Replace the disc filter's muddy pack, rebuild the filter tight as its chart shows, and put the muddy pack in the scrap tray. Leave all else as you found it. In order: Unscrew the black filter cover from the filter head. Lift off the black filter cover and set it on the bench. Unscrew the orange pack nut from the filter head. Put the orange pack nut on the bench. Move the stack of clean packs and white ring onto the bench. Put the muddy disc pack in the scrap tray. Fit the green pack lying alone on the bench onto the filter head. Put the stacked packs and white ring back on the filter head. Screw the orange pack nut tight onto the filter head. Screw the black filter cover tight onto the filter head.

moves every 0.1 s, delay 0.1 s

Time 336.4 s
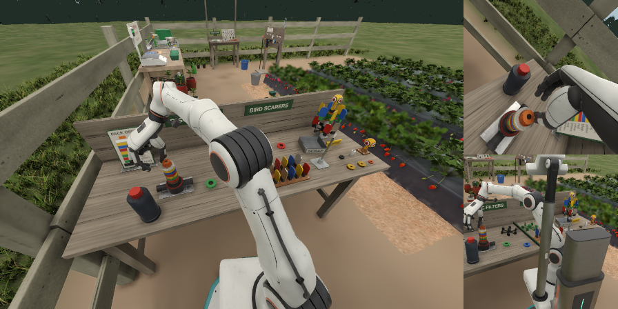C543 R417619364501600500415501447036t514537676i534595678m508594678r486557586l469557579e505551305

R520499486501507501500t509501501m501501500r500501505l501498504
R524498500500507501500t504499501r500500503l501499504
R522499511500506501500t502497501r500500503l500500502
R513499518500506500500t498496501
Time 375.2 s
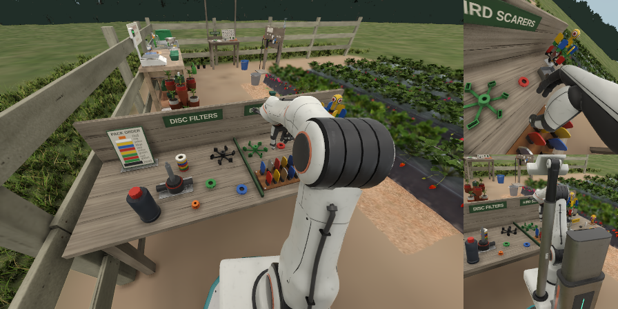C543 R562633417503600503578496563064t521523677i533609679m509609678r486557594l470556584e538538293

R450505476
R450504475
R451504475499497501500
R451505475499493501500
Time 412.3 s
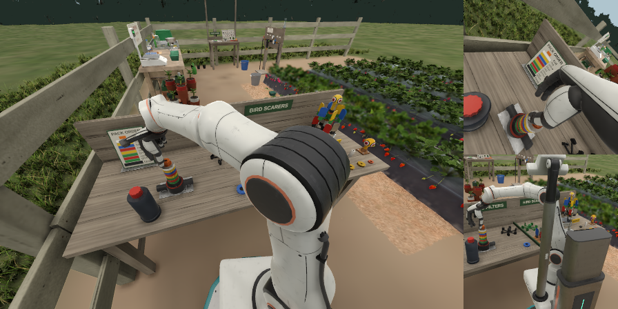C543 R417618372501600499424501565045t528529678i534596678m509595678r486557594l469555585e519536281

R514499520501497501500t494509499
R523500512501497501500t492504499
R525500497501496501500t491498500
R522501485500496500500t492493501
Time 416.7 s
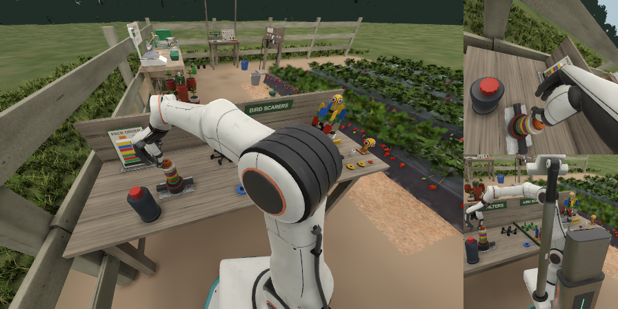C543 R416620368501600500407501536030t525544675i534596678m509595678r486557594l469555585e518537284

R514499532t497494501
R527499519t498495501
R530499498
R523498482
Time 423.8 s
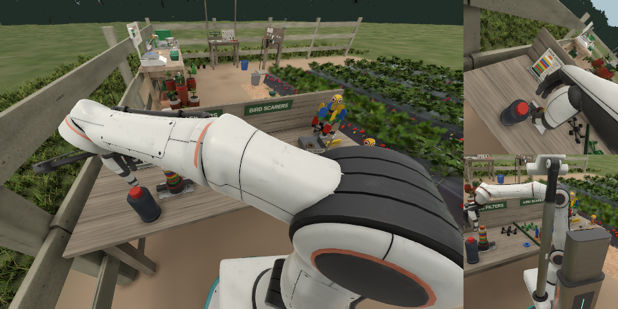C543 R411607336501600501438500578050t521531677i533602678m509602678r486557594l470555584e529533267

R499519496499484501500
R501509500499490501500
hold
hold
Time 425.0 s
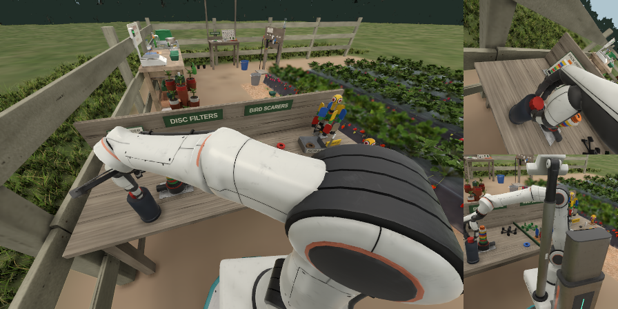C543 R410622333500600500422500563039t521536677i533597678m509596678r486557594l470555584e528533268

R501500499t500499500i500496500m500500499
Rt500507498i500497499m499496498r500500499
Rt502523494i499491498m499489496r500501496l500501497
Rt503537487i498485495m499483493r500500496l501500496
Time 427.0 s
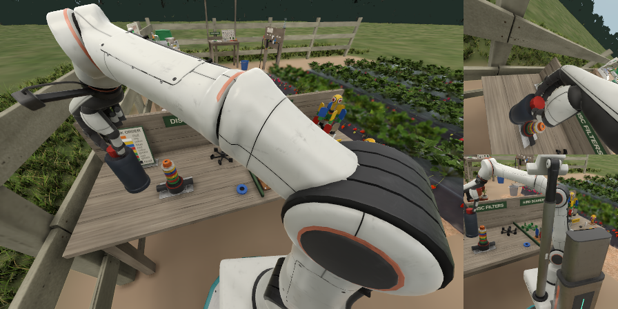C543 R413574338500600500413500549030t522541676i533593678m508592678r486560580l469559572e528533270

R525499545500495500500
R525503544500495499500
R523503541500496499500
R516502529500496500500
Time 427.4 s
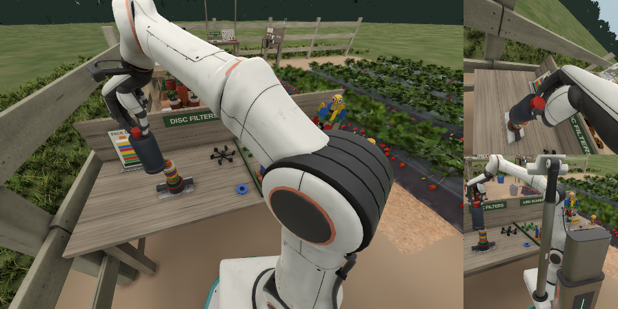C543 R423570357500600500409500542030t522541676i533593678m508592678r486560580l469559572e524534277

R510500517501496500500
R505499506501497500500
hold
hold
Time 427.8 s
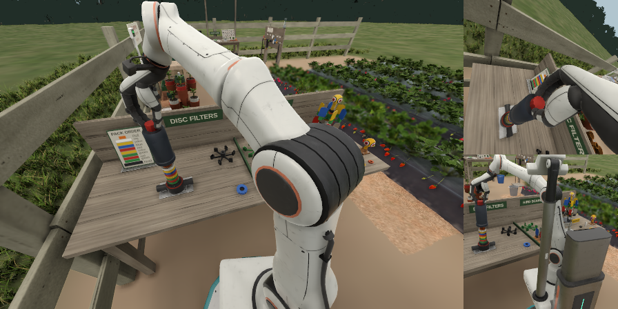C543 R429572369500600500407500536030t522541676i533593678m508592678r486560580l469559572e522536282

hold
R502498499
hold
hold
Rt502537487m500481493r499501499
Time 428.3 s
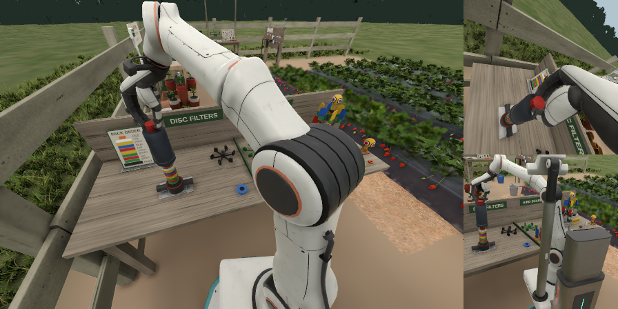C543 R429572369500600500407500536030t522541676i533593678m508592678r486560580l469559572e522536282

R501500499
R501506499
R501515499
R501527499
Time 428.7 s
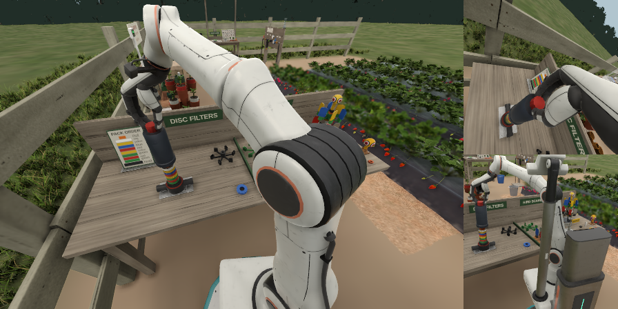C543 R429574369500600500407500536031t521541676i534593678m509592678r485561579l469559572e523536282

R501536499
R501541499
R501540499
R501539499
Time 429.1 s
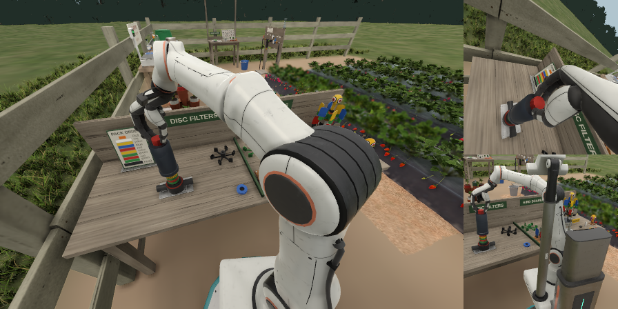C543 R429590368500600500407500536031t521541676i534593678m509592678r485561579l469559572e524535280

R501537499
R501527499
R501518500
R501511500
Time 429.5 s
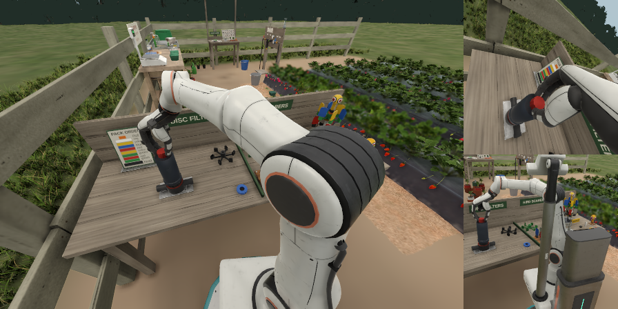C543 R429605368500600500407500536031t521541676i534593678m509592678r485561579l469559572e525535279

R502509499
R502504499
hold
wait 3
R501503499500510500500
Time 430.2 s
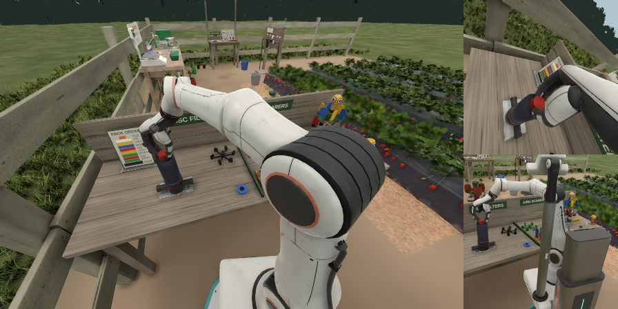C543 R429607369499600500407499536030t521541676i534593678m509592678r485561579l469559572e525535279

R501503499500519500500
R501503499500523500500
R502503499499524500500
R501503499500523500500
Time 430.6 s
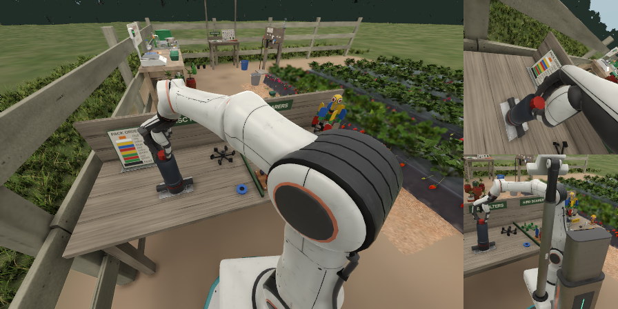C543 R428607369499600500415499552030t521541676i534593678m509592678r485561579l469559572e526534275

R501503498500523499500
R502503498500523499500
R502503499500522500500
R502503499500514500500
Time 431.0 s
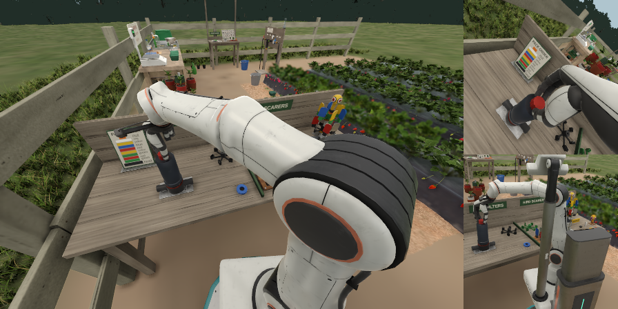C543 R429607368499600500441500581030t520541676i534593678m509593678r485561579l469559572e527533272

hold
hold
hold
hold
R500501500t502519495i498490498m500490497
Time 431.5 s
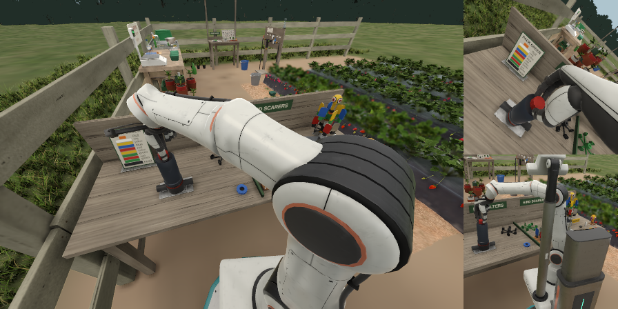C543 R429607368499600500451499587030t520541676i534593678m509593678r485561579l469559572e527533272

R499500501t499500500i500499500m500499500l500500501
R499499501500499500500t500499500i500501500m500501500l500500501
R497500502500497500500i500502500m500502500l501500500
R485500505500497500500t501500500i500503500m500503500l501500500
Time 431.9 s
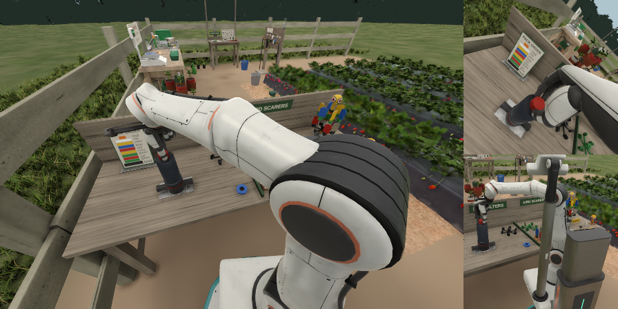C543 R428607368500600500451500587034t520537677i534593678m509593678r485561579l468559573e526533273

R473500509500497500500t501500499i500504500m500503500
R472501517500497500500t504503499i500505500m500505500r500498505l501498503
R480501526500497500500t503509498i500503500l500498504
R496500530501497501500t500510498r501498510l501497508
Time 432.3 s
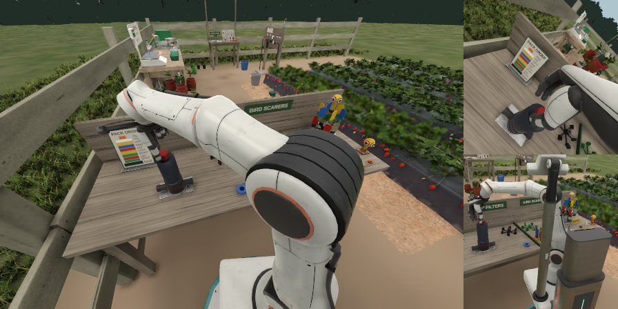C543 R419607372501600499447501585049t523526677i534597678m509597678r485560580l469559573e519536279

R509500527501497501500t497508499r500499507l501499505
R521499517501497501500t496504500r500500505
R527499504501497501500t496501500r500500503l501500502
R526498488501497501500t498498501r500500503l500500502
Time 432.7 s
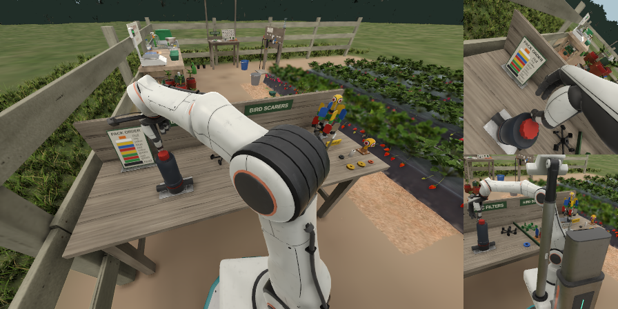C543 R421608382501600499443501582040t522538676i534599678m509599678r486558590l469556580e516538284

R520500477500497500500t499494501l500500502
R506501470500497500500t501491502r500499502l500500502
R494501469500497500500t504488502l501500502
R480501477499497500500t510490502r500499501
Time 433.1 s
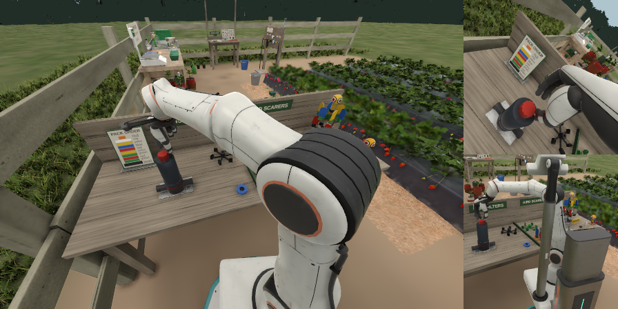C543 R428608376500600501439499579038t513539675i534599678m509599678r486558593l469556583e524534276

R471502489499497500500t514497502l501499501
R470502507500497500500t513505501
R477500520500497500500t508510500
R491500526500497501500t502512499
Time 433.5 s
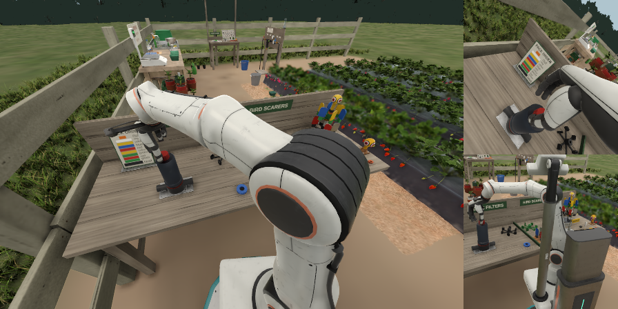C543 R419608371500600500435500576054t525523678i534599678m509599678r486557594l470555584e520535279

R504499527500497501500t498510499
R517499518500497501500t495506499
R525499507500497501500t494502499
R528499492501497501500t495499499
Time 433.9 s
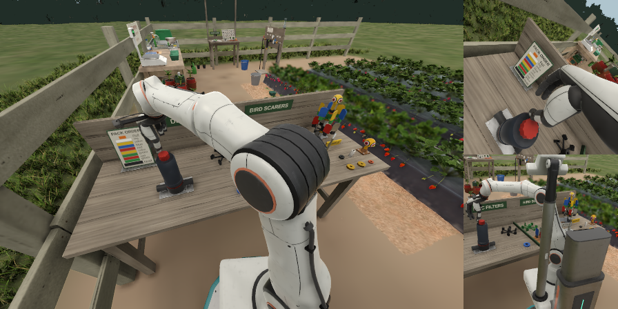C543 R419609381500600499432501573039t527538677i534599678m509599678r486557594l470555584e516538285

R523501480501497500500t495494500
R511501471500497500500t498488502
R498501468499497500500t502485503
R483501474499498500500t508487503
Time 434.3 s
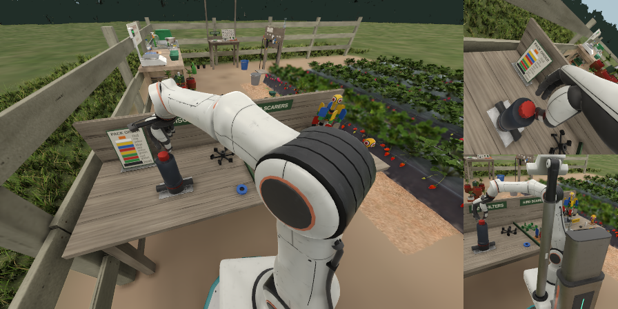C543 R427608376499600501428499570036t513542674i534599678m509599678r486557594l470555584e524535278

R472502484499498499500t513494502
R470503501499497499500t513504501
R473502516500497500500t508510500
R486500525500497501500t503512499
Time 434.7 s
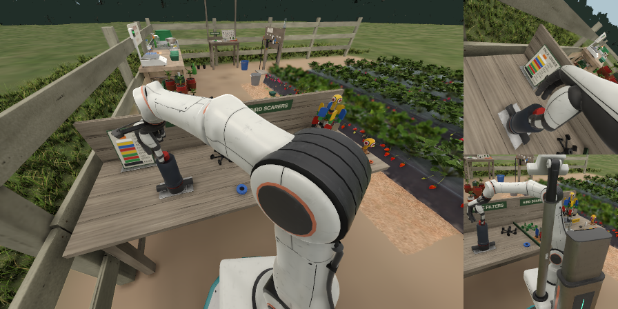C543 R420609369501600500426500567056t521522678i534599678m509599678r486557594l470555584e520535279

R501499527500497501500t499511499
R516499521500497501500t496506499
R524500510500497501500t494503499
R527500496501497501500t494498500
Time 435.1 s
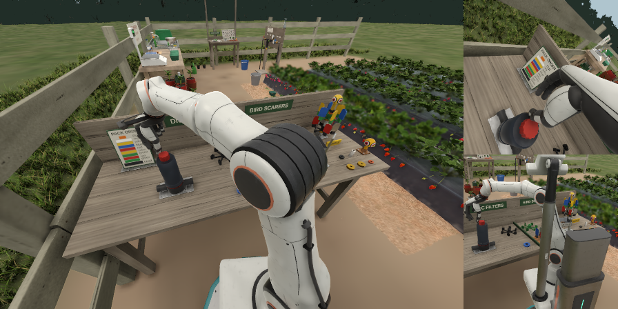C543 R416609379501600499423501564042t528536677i534599678m509599678r486557594l470555584e516538286

R525501483501497501500t494493501
R516501473500497500500t497488502
R503502467499497499500t502485503
R488502470499497499500t508486503
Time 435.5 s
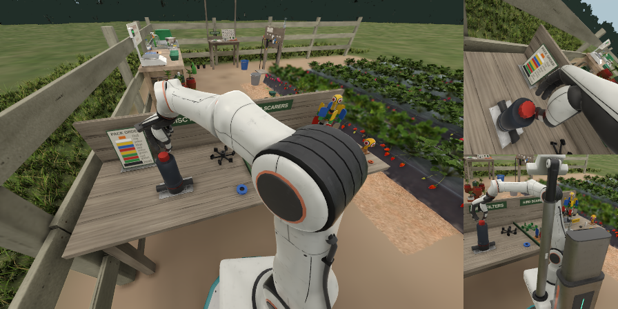C543 R426609376499600501420499560035t514543674i534599678m509599678r486557594l470555584e523535279

R478502478499497500500t513493502
R471501492499497500500t512503501
R470500504499497500500t507506500
R481500521500497500500t503507500
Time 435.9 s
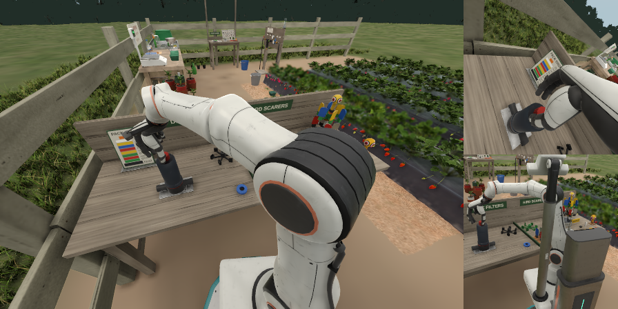C543 R419610367500600500417500556052t523525678i534599678m509599678r486557594l470555584e521535279

R495499534500497501500t498505499
R517499534500497501500t496504499
R534500523500497501500t493501499
R538499501501497501500t493497500
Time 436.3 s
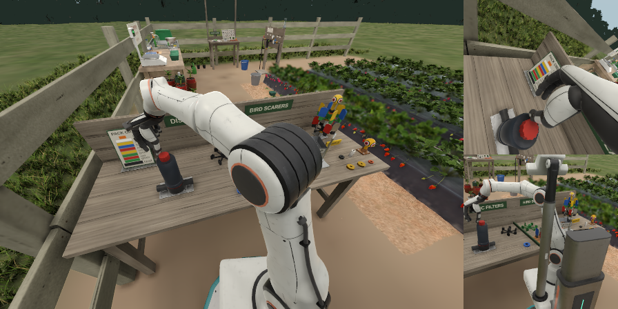C543 R416610378501600499414501552041t526537676i534599678m509599678r486557594l470555584e515539288

R530499480500497501500t496497500
R512498470500497500500t500499500
R497500470500497499500
R486500474500497499500t504500501
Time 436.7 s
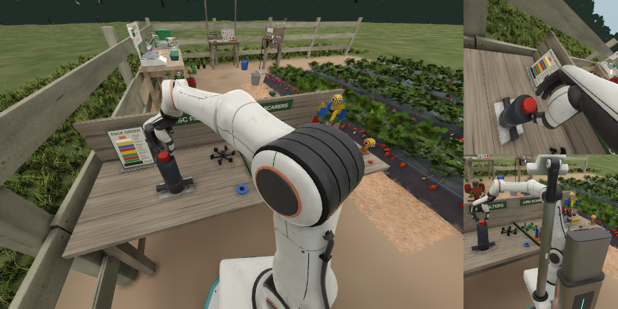C543 R427610374499600500412499548044t517534676i534599678m509599678r486557594l470555584e523535281

R479500479499497500500t508503501
R472500488499497500500t509509500
R469501499500497500500t506512499
R476500519500497501500t502511498
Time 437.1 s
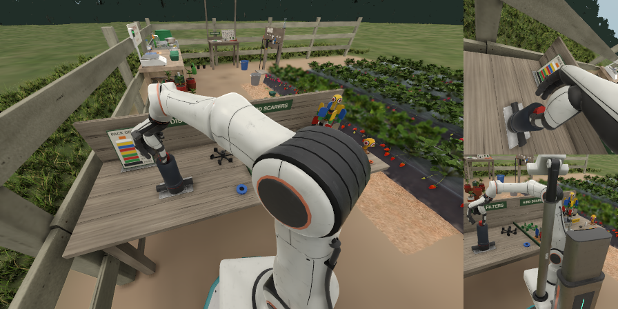C543 R419610366500600500410500544050t523527678i534599678m509599678r486557594l470555584e521535280

R490499533500497501500t499503499
R512499535500497501500t497499500
R529499527500497501500t497497500
R536499504500498501500t498496501
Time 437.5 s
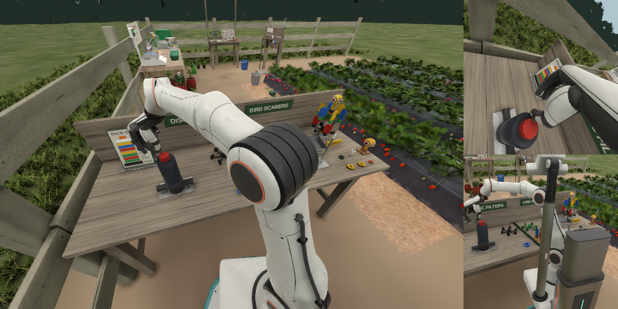C543 R415610377501600500408501539040t524538676i534599678m509599678r486557594l470555584e515540290

R531499483500498501500
R516498472
R502499472
R497500480
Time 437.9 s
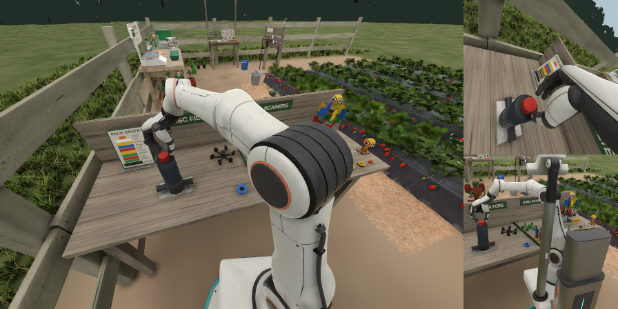C543 R426610375499600500407499536044t519534677i534599678m509599678r486557594l470555584e522536284

Rt506503500
Rt506506499
hold
R499500499500500500500t505507499
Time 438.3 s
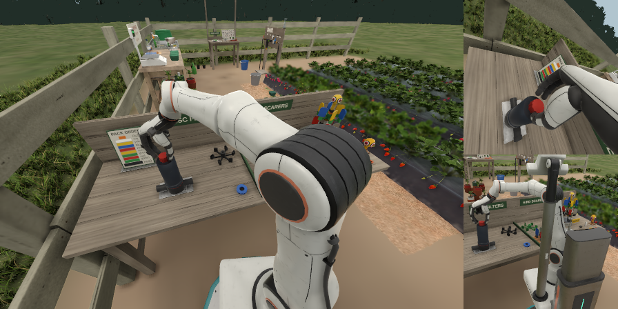C543 R426610369500600500407500536049t519529677i534599678m509599678r486557594l470555584e523535281

Rt504508499
R499499499t503506499m500498500
R503498497t501503499i500496500m500494499
R508498495t500502500m500494500
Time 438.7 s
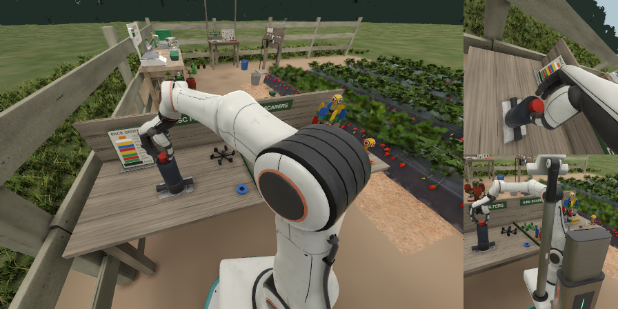C543 R426611369500600500407500536048t522530677i534599678m509599678r486557594l470555584e523535281

R508497496i500496500m500495500
R505498498i500496500m500495500
R502499499i500496500m500499499
Rt500502500i500501500m500498499
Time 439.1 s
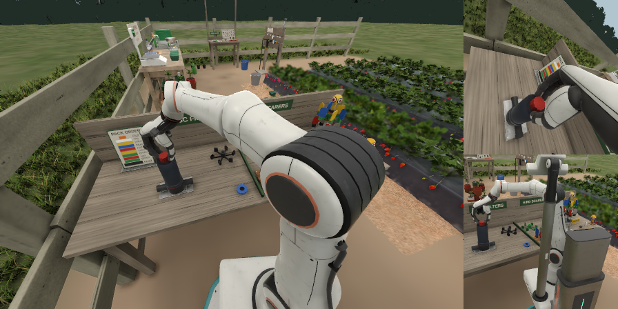C543 R429610368499600500407500536041t522531677i534594678m509594679r486557594l470555584e525535279

Rt500506499i500499499m500496498r500500499
Rt500511498i499496499m500493498r500500496l501501497
R501499499500508500500t501515497i499493499m500491497l501501496
R501499499500519500500m500491497r500500496
R502499498500525500500t501512497i499493498m500490497r500500496l501501496
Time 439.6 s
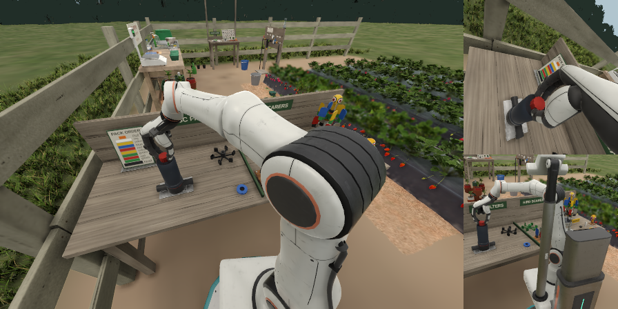C543 R428610368500600500409500540033t522538676i534593678m509594678r486557591l470556582e525534278

R502499499500526500500r500500496
R501498498500526500500t501511498r500501496l500501497
R501498498501526500500r500501496l500501497
R501499498501526499500r500501496l500501497
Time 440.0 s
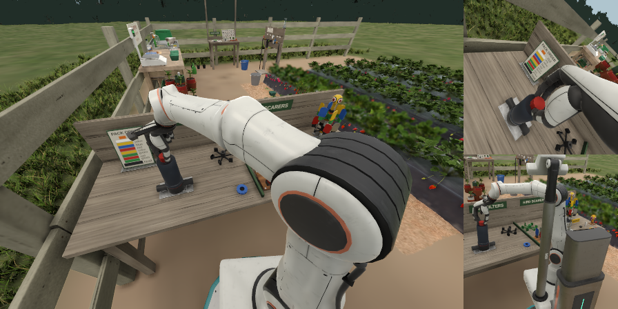C543 R428610368499600499430500571032t522539676i534593678m509594678r486557586l470557578e527533273

R501499498500528499500
R501499498500529500500r499501497l500501497
R501499498500530500500
R501499498500529499500
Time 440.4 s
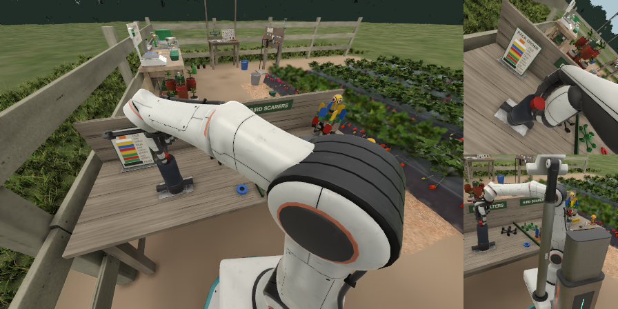C543 R428610368499600499459500591032t522540676i534593678m509594678r486558583l470558575e525534273

R501499498500530499500i499492498r500502499l500501499
R501499498500530499500
R500499498500530499500
R500499498499529499500r499502499
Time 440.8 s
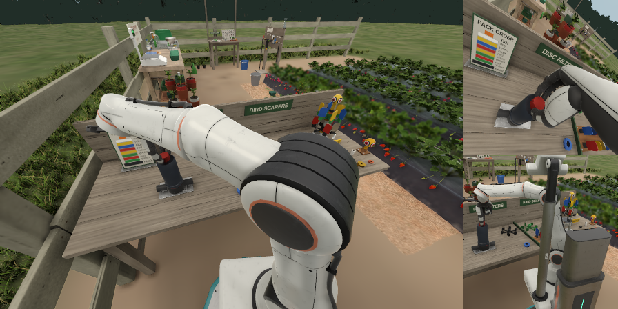C543 R428610368499600500503500600032t522540676i534593678m509594678r486559580l469559573e517536276

R500499498499530500500
R500499498499529500500
R500499498499530499500
R500499498499529499500
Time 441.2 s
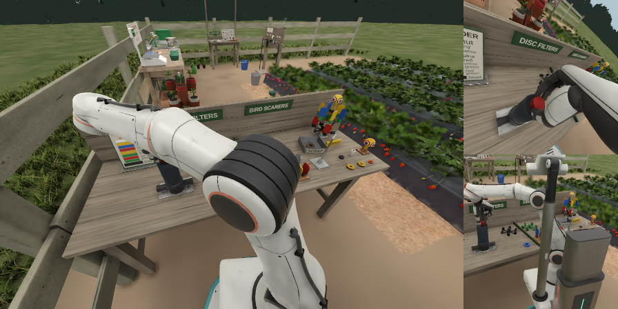C543 R428610368499600500549500587032t522539676i534593678m509594678r485561580l469560572e506541282

R501499497500519500500
hold
R501499497499502500500t505511497m499489496
hold
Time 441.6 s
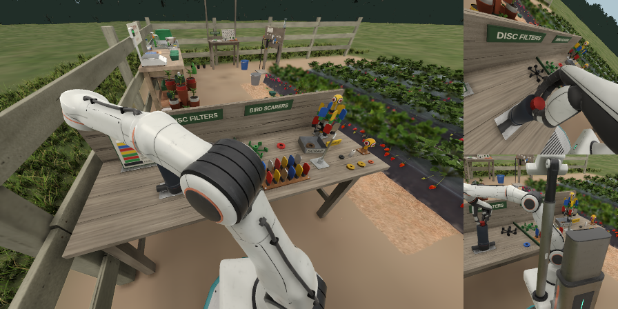C543 R428610368499600501571500570032t519539676i534592678m510594679r485561580l469560572e498545286

hold
hold
R501499496500507500500t506515496i498492498m499488495
R501499497500514500500t508527492i497486496m499482493r500500501l501499501
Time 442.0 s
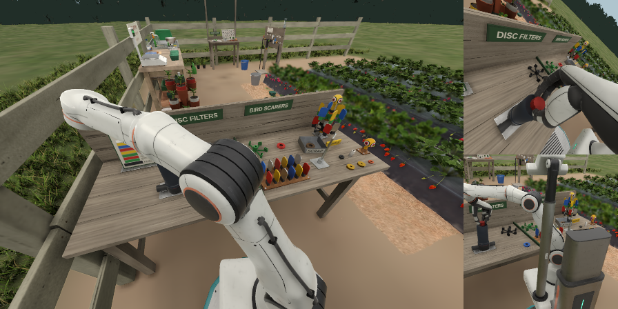C543 R428610368500600500571500570032t519539676i534592678m509594678r485561580l469560572e497546287

R500499497499516500500t508535488i496482494m498479491
R501499497499516500500m499478491r501500500
R501499497499517500500t509536488i496481494m499477491r500500499
R501498497499516500500l500500499
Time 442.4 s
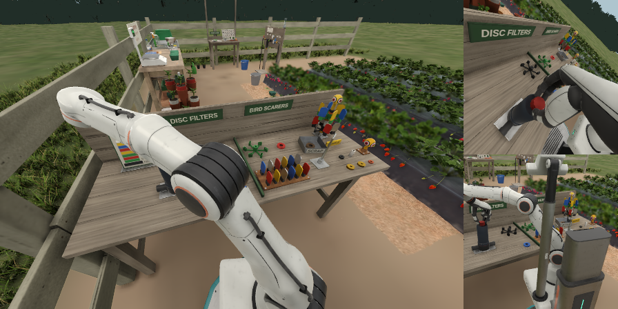C543 R428610368500600501584499555030t520540676i534591677m509593678r486561581l469559573e492551290

R501499497499510501500i497481494
R501499496
Rt514536487m498476490r500501499
hold
